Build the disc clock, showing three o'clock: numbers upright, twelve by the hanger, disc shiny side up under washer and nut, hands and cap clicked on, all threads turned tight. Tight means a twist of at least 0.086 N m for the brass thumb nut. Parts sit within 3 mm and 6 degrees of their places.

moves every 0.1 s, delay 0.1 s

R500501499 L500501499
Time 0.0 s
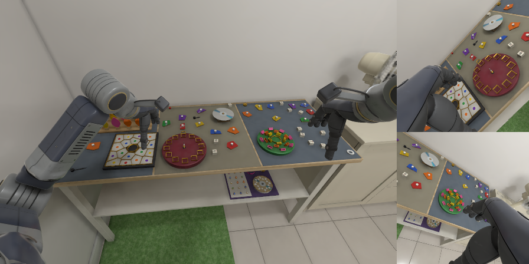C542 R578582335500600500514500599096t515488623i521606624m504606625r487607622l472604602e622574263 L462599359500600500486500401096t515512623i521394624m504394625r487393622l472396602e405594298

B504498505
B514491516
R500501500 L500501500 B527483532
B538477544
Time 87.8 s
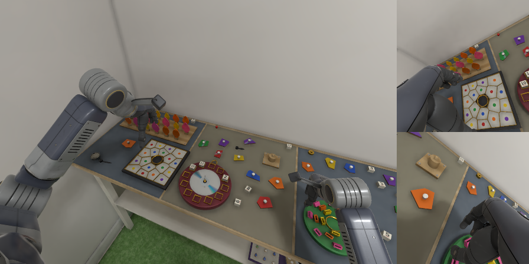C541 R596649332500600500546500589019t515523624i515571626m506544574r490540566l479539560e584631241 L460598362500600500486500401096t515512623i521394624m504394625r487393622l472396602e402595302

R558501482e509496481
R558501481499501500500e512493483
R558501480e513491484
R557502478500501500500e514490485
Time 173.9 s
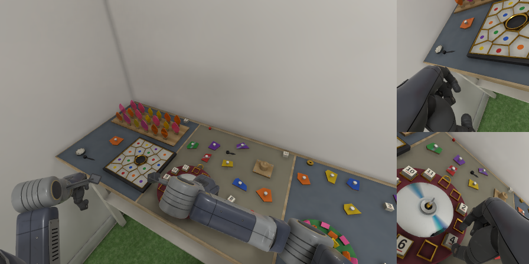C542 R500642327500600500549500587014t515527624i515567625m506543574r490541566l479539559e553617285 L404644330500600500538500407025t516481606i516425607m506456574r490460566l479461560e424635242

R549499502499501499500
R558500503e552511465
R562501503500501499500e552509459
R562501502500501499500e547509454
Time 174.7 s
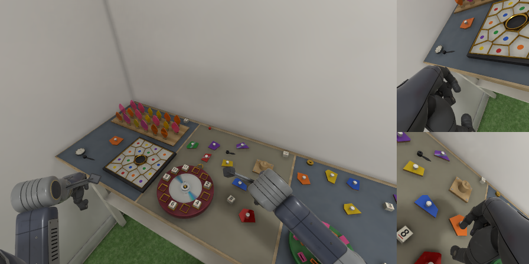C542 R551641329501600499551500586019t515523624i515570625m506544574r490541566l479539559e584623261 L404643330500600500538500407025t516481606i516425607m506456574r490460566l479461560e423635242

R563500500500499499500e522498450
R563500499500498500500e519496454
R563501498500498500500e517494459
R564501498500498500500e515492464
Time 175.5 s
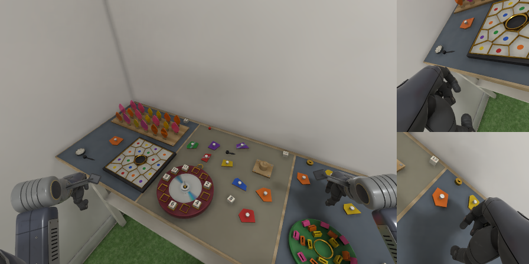C542 R607642328500600499545500590019t515523624i515570625m506544574r490541566l479539559e599618233 L404643330500600500538500407025t516481606i516425607m506456574r490460566l479461560e423635242

R562500497500497500500e515483491
R562500496500496500500e515482496
R562500496501496500500e515481501
R559501497501497500500e515481507
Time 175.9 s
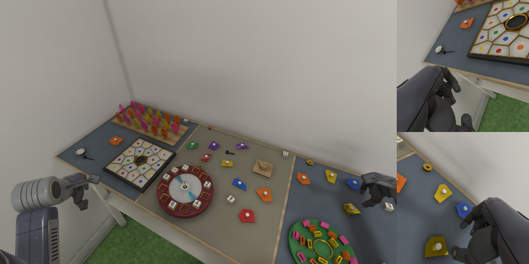C542 R635643327500600499539501592019t515523624i515570625m506544574r490541566l479539559e606610229 L404644330500600500538500407025t516481606i516425607m506456574r490460566l479461560e423635242

R549503497500497500500e513483511
R538505497500497499500e509487513
R522506498e505492511
R509506499
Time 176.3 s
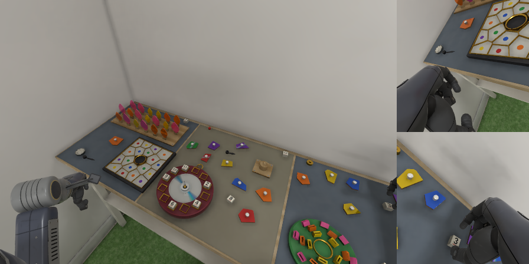C542 R656644326500600500536501593019t515523624i515570625m506544574r490541566l479539559e611604232 L404643330500600500538500407025t516481606i516425607m506456574r490460566l479461560e423635242

R501503499
R498501499
hold
hold
R497504499
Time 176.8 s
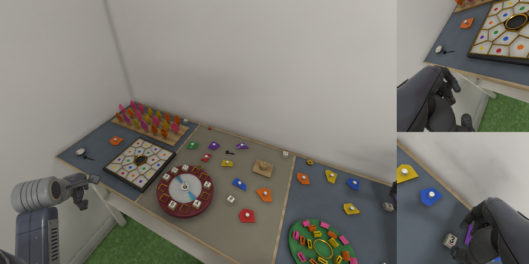C542 R658646326500600500536500593019t515523624i515570625m506544574r490541566l479539559e611603233 L404644330500600500538500407025t516481606i516425607m506456574r490460566l479461560e423635242

R497508498
R497514498
R497516498t500506500i499497500
R497513498i500490500
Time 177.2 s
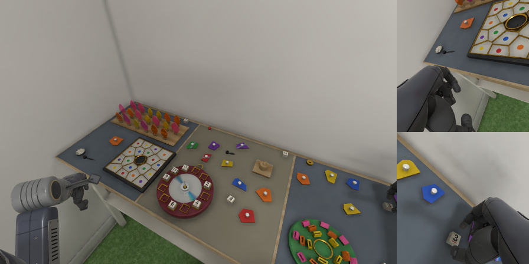C542 R658650326500600500536500593019t515523624i515570625m506544574r490541566l479539559e610605233 L404644330500600500538500407025t516481606i516425607m506456574r490460566l479461560e423635242

R497509498500500500500t500506500
Rt500505500i500495500
Rt500504500i500497500
Rt500502499i500497499
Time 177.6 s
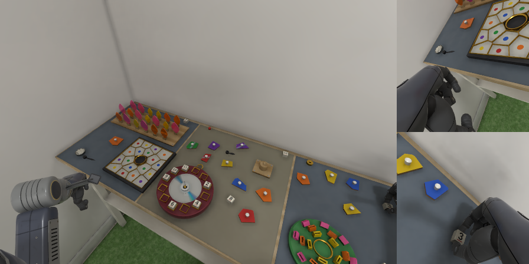C542 R658653325500600500536500593009t515529625i515562626m506544574r490541566l479539559e609607233 L404644330500600500538500407025t516481606i516425607m506456574r490460566l479461560e423635242

Rt501507498i502490497m500500498r500500498l500501499
Rt501513496i502485495m500500497r500500497l501500497
Rt502515496i503485495m500500497
Rt501516495i502485495m500500497r500500497l501500497
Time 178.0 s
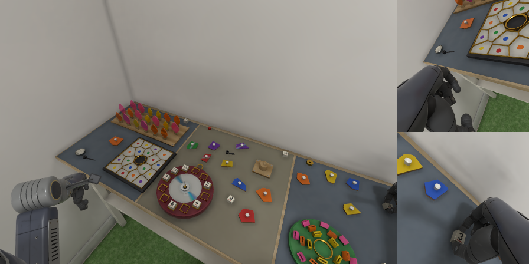C542 R657653325500600500536500593007t515530624i516560625m506544572r490541564l479539558e609607233 L404644330500600500538500407025t516481606i516425607m506456574r490460566l479461560e423635242

Rm500500497r500500497
Rm500500497r500500497l500500498
Rm500500497r500500497l500500498
hold
Rt502515496m500500497r500501497l500501498
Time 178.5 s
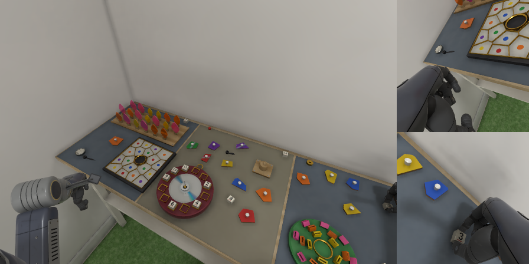C542 R658653325500600500536500593006t515531624i516560625m506544568r490540560l479539554e609606233 L404644330500600500538500407025t516481606i516425607m506456574r490460566l479461560e423635242

hold
R497499498m500500497r500501498l500501498
hold
Rm500501498r499501498l500501499
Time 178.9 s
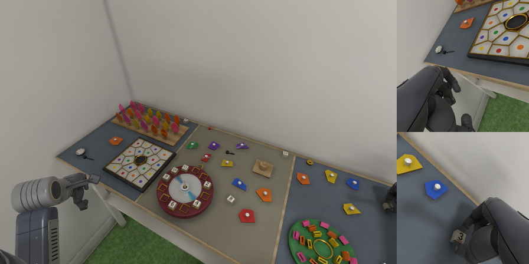C542 R657653325500600500536500593007t515530624i516560625m506544565r491541558l479540552e609607233 L404644330500600500538500407025t516481606i516425607m506456574r490460566l479461560e423635242

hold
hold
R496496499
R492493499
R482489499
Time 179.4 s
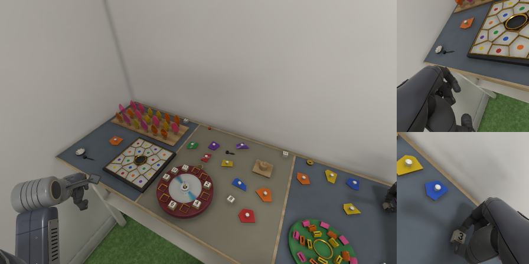C542 R657652325500600500536500593007t515530624i516560625m507545563r490542556l478541551e608606233 L404644330500600500538500407025t516481606i516425607m506456574r490460566l479461560e423635242

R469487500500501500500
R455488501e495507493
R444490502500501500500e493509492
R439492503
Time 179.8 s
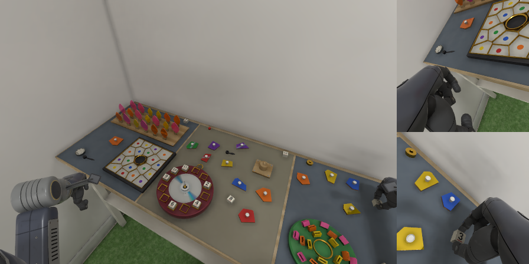C542 R642647326500600500537500593007t515530624i516560625m507545563r490542556l478541551e607609229 L404643330500600500538500407025t516481606i516425607m506456574r490460566l479461560e423635242

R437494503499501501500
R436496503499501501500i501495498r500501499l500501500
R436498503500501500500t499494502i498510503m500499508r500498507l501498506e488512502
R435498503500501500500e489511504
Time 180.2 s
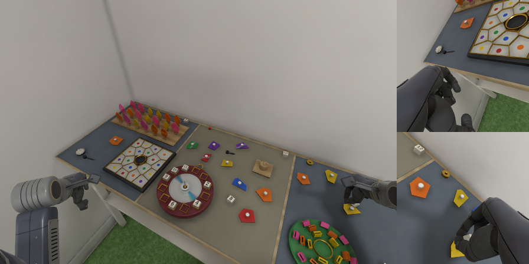C542 R616644327500600500539500592000t516539622i517551622m507545563r490542556l478542551e601616229 L404643330500600500538500407025t516481606i516425607m506456574r490460566l479461560e423635242

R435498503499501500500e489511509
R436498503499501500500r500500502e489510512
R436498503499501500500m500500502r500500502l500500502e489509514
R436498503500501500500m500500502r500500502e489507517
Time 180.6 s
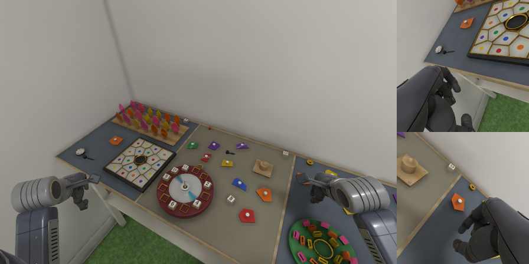C542 R588643329500600500541499591003t515534624i516560625m507544571r490540563l479539557e596621234 L404643330500600500538500407025t516481606i516425607m506456574r490460566l479461560e423635242

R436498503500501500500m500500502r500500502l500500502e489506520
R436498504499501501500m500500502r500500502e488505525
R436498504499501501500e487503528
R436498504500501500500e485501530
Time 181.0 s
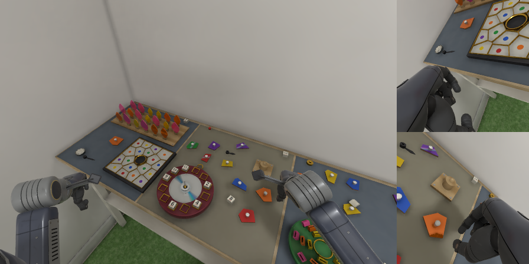C542 R561642330500600500543500591003t515534624i516560625m507544574r490540566l479539559e590624247 L404644330500600500538500407025t516481606i516425607m506456574r490460566l479461560e423635242

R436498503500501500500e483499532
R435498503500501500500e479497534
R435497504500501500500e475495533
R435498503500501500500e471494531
